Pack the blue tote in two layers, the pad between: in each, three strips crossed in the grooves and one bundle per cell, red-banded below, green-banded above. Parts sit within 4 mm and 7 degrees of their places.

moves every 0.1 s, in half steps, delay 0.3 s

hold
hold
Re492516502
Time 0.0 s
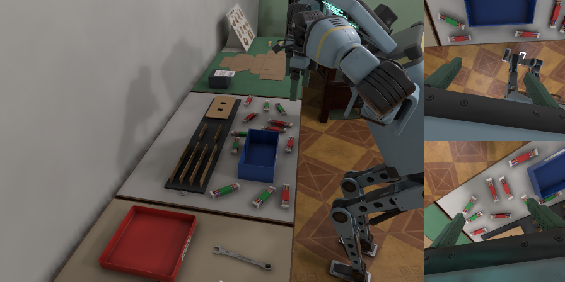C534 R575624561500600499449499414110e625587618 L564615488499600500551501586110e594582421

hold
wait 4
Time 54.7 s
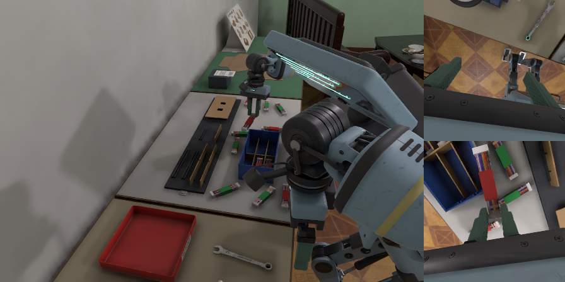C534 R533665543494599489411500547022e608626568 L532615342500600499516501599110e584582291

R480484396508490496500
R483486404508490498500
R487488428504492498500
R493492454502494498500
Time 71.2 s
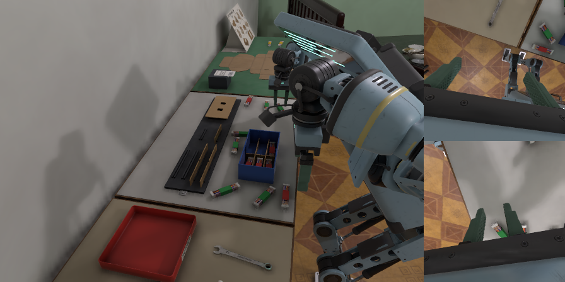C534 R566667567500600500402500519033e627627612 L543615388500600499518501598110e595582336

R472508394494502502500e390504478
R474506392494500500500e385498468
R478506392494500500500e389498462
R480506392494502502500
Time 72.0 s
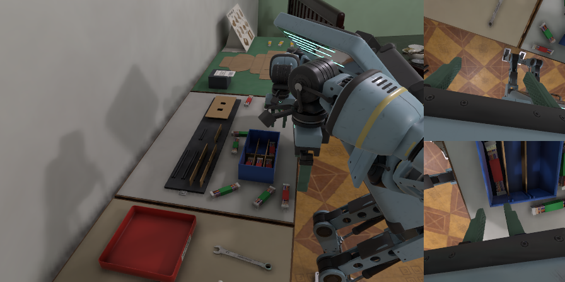C534 R557670525499600493402500521033e586628602 L543615388500600499518501598110e594582336

R494508390494502502500e421496413
R494506390494502502500e429496409
R496508390494500500500
R496506390494500502500
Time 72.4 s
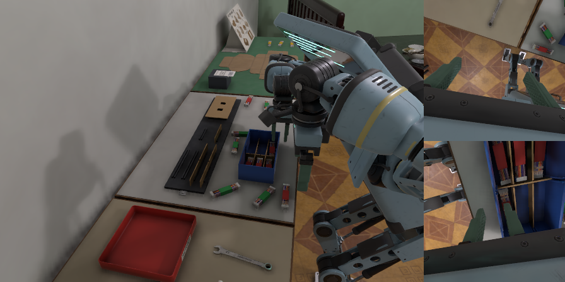C534 R554672501498599489402500522033e565629585 L543615388500600499518501598110e595582336

R498508392494502502500
R500508394494502502500
R501506402494500502500
R499504428494500502500
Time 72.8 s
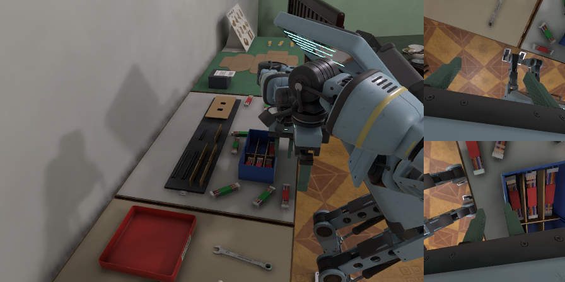C534 R553673477497599486403500522033e551629564 L543615388500600499518501598110e595582336

R499502454
R500500480
hold
hold
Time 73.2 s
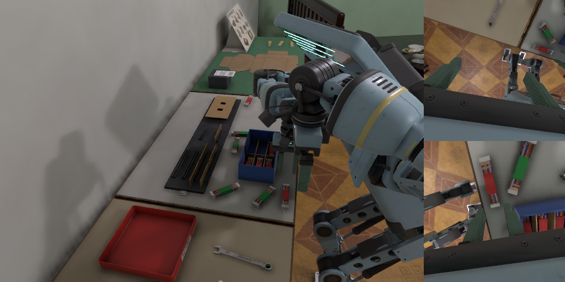C534 R553675459496598482403500523033e545630545 L543615388500600499518501598110e595582336

R500510508500500500496
R502522514
R504544514
R504560510
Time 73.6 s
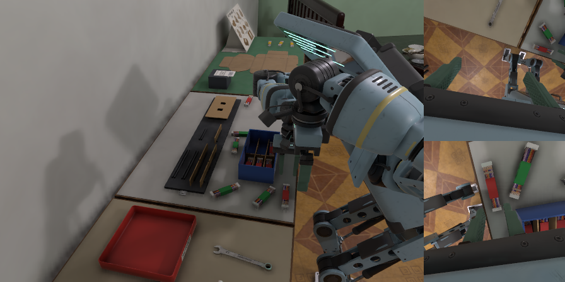C534 R553675458496598482403500523033e544631543 L543615388500600499518501598110e595582336

R502558506e504528510
R500546502e502518506
R500532500
R500522498
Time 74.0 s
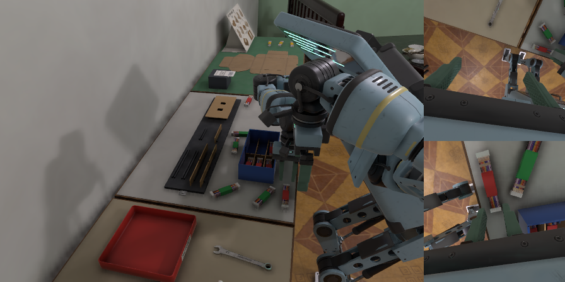C534 R554685460496598482403500523029e545636546 L543615388500600499518501598110e595582336

R500512500
R500504500
hold
R500498500498500500491
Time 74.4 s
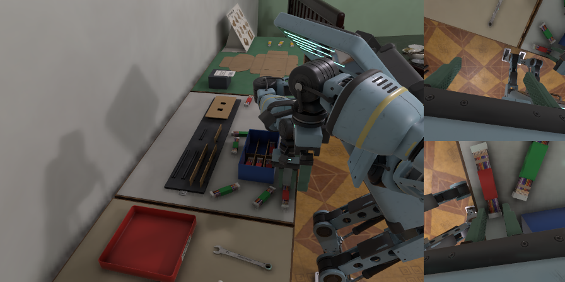C534 R554691460496598482403500523029e546639546 L543615388500600499518501598110e595582336

hold
R500500500500500500500
hold
hold
